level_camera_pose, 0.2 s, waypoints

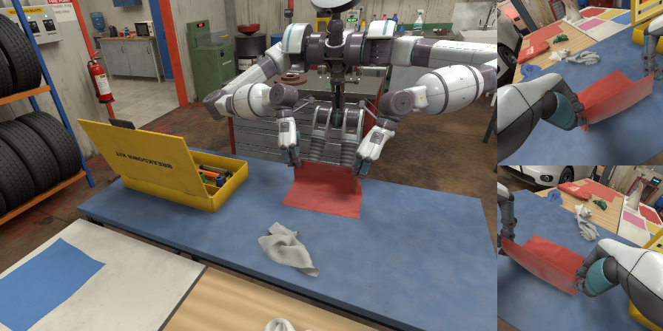R 142 564 962, 25 97 5, -35 14 -93, 0, tips 21 49 153, 31 64 155, 6 61 155. L 344 563 865, -12 97 22, 52 -13 84, 0, tips 19 -48 154, 30 -63 155, 6 -60 155. Base. Camera 668, -4 51 86, 100 7 0
R535641490525597505465514407000t500500500i500500500m500500500 L586641466488597522552487584000t500500500i500500500m500500500 B500500500

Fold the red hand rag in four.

R530641480525597506466514407000t503520493i498486494m501494497 L583641456493595530553478582000t503479493i499514495m501506497
